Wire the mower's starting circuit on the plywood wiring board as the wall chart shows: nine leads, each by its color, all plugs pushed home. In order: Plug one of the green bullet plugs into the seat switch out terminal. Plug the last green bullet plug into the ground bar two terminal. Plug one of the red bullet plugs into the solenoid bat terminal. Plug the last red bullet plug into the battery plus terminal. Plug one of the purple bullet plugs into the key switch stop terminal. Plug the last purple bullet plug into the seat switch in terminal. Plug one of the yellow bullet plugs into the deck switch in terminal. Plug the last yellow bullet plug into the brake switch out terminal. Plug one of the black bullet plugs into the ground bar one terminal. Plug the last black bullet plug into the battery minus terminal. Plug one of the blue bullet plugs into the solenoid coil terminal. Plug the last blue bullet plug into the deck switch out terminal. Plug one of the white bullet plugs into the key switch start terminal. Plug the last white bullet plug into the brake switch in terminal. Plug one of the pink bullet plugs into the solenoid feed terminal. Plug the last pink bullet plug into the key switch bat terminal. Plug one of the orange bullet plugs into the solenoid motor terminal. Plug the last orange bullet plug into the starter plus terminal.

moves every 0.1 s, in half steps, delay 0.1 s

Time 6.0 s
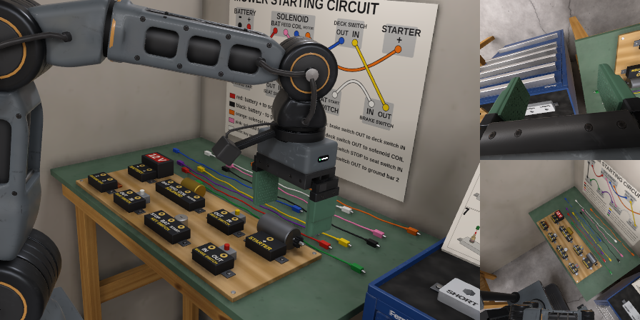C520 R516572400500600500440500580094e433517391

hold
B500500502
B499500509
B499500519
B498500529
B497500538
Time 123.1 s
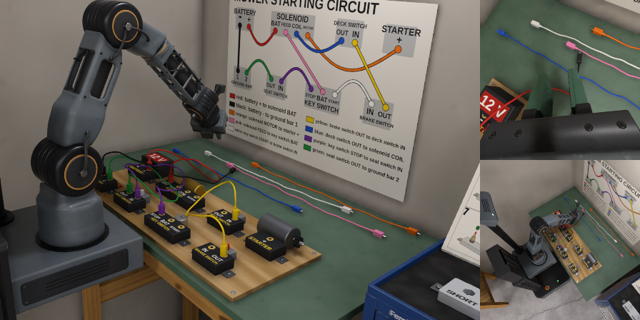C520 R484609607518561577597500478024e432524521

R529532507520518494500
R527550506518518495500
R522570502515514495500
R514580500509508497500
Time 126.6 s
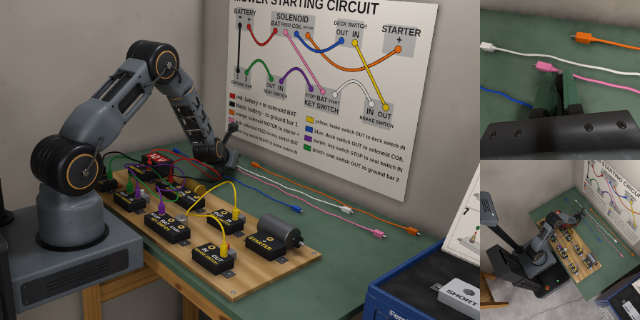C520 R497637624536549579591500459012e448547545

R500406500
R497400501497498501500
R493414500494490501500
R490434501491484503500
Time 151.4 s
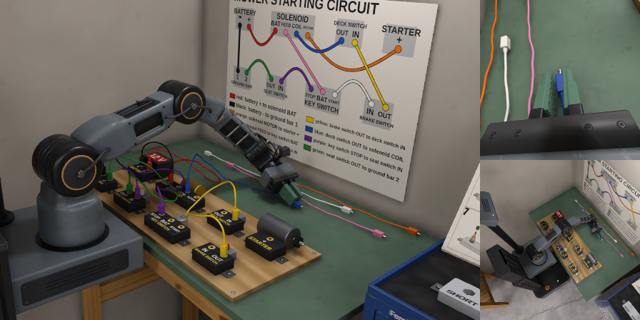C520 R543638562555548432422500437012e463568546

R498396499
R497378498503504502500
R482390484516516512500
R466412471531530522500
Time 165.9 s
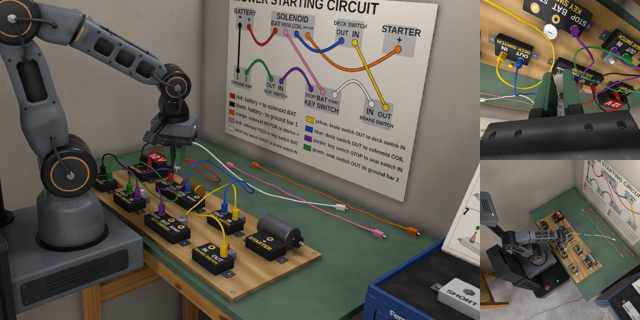C520 R464603523502599516401500514012e391519490

R519514445522454500500
R520514446525450502500
R522516447527448503500
R523518446527446506500
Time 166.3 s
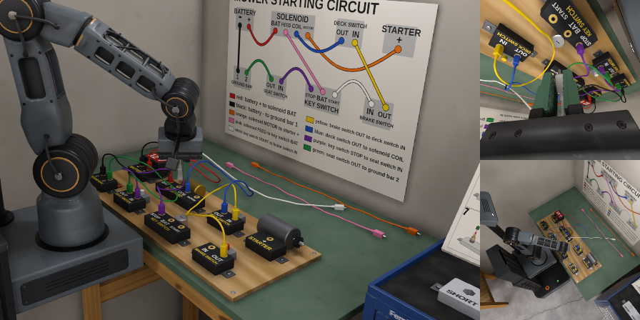C520 R468606512492594533403500478012e399517496

R521520452523450508500
R515522462518458509500
R508524477510474506500
R504524491
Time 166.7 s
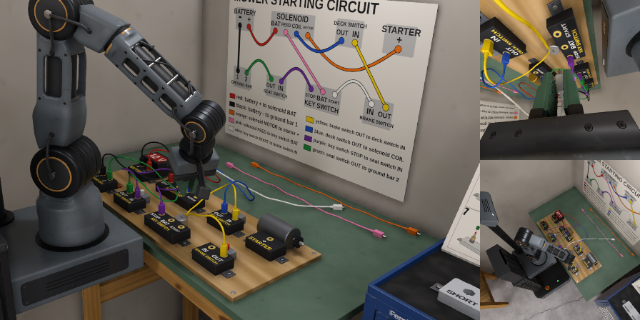C520 R472611504476588541413500450012e417517495

R501514498500498500500
hold
R500500500
hold
R499504502
R497516505
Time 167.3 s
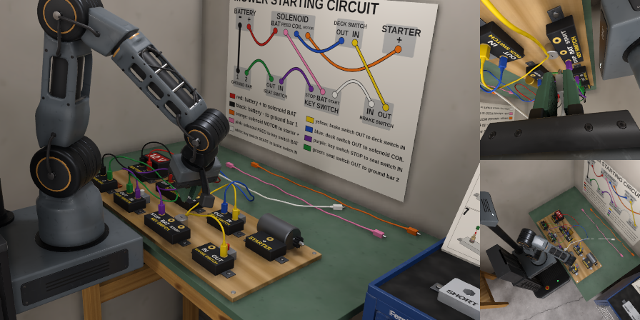C520 R472613503476588541414500450012e418517495

R495534511
R493556519
R490572522
R491562518
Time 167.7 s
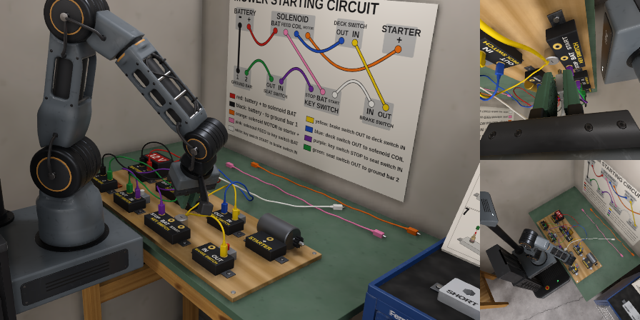C520 R471620506475588541414500449012e423518494

R495544511
R498526503501500498500
R499516502
R500510500
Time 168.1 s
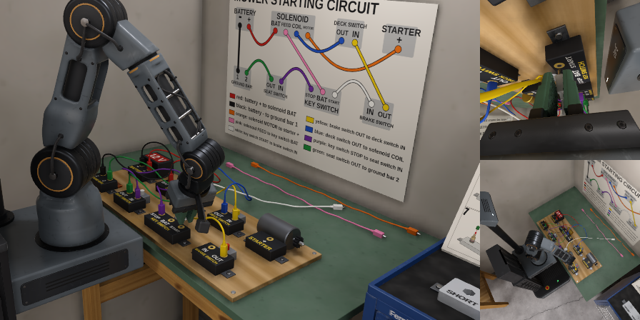C520 R469630508476588541414500449012e431519494

R500512500
R500514500
R500516500
R500518500
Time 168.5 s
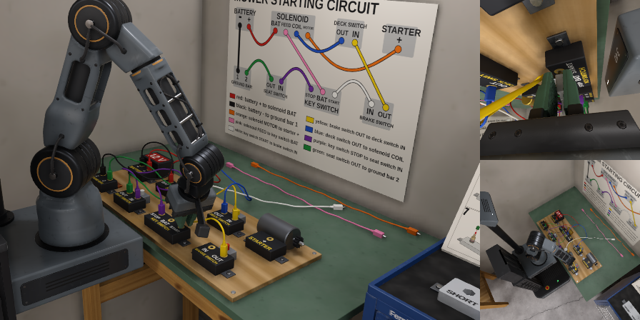C520 R469632508476587542414500449012e433520493

R500520500
hold
R500512500
hold
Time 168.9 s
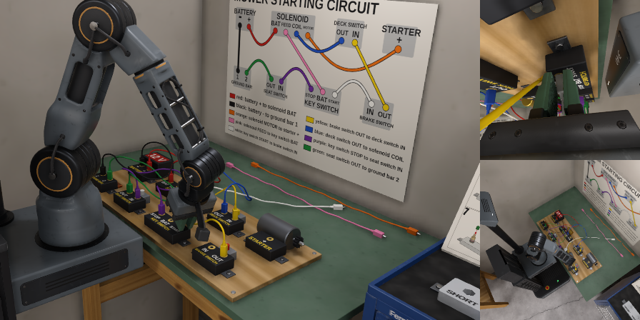C520 R469633508475587543414500449012e435521493

hold
R500508500
R500506500497500498510
R500504500497500498506
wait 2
R500498500
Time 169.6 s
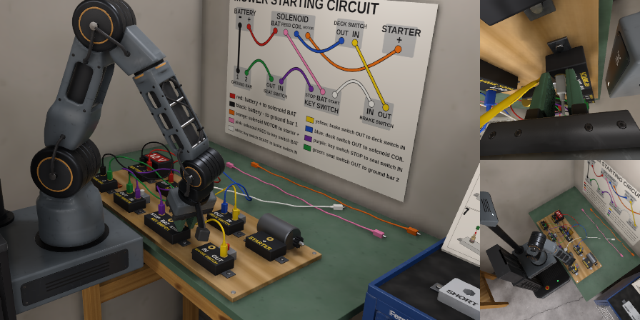C520 R469634508476587542414500450018e434521493

R502488497
R504476493
R506454490
R508434491498498499500
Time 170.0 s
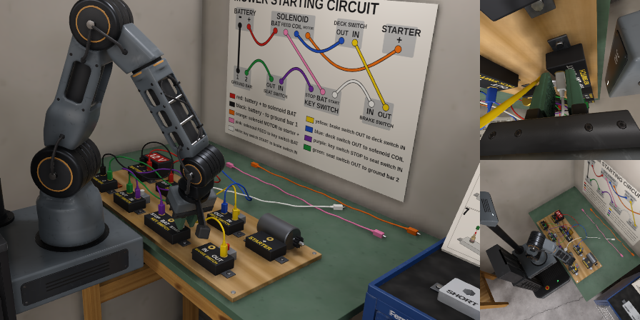C520 R470632508476588542414500449018e432520493

R517416499493494496500
R530408512485488490504
R553418529471476482500
R575436546459466471500
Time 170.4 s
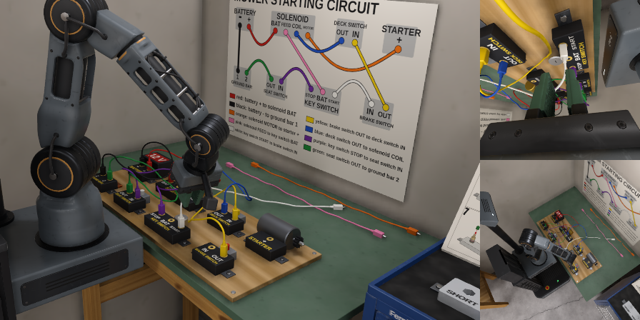C520 R475613508479592533417501444018e417517496

R595450559457462463500
R603462566460462458500
R611480571465464458500
R619496577469466459500
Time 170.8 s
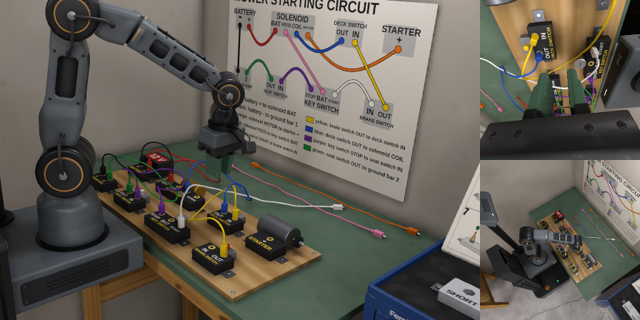C520 R494603520500600500435500424022e423518500

R623506579474468459500
R623508579478470460500
R620512580481470459500
R618514578482470458500
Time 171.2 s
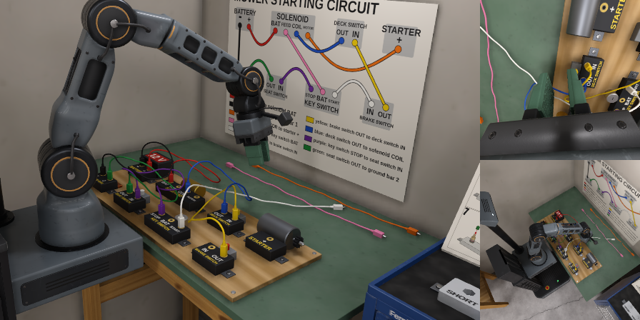C520 R517603534526595485452500412022e434522508

R613516575484468451500
R605518570484466447500
R585518560488466449500
R568520549490468456500
